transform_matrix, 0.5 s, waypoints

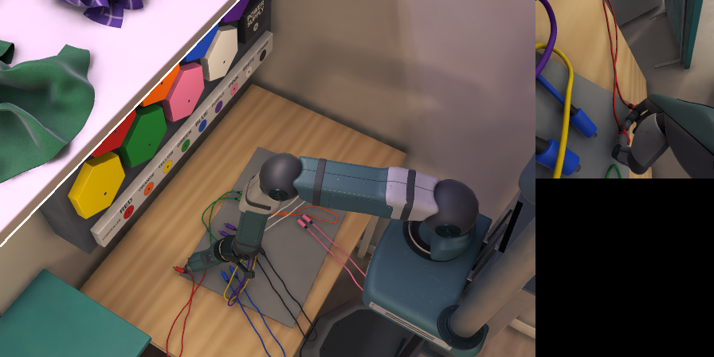R 602 172 8, 40 -30 -87, 61 79 1, 2, tips 18 33 106, 19 56 108, 7 44 69. Base. Camera 95 682 1493, 27 -48 -83, -86 -51 1
matrix: -0.682 0.615 0.396 0.602 0.536 0.789 -0.302 0.172 -0.498 0.006 -0.867 0.008; gripper: 0.002; thumb: 0.018 0.033 0.106; index: 0.019 0.056 0.108; middle: 0.007 0.044 0.069
base: 0.000 0.000 0.000

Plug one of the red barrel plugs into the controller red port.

matrix: -0.684 0.614 0.394 0.602 0.534 0.789 -0.303 0.171 -0.497 0.004 -0.868 0.028; gripper: 0.000; thumb: 0.019 0.049 0.096; index: 0.023 0.036 0.094; middle: 0.007 0.044 0.065
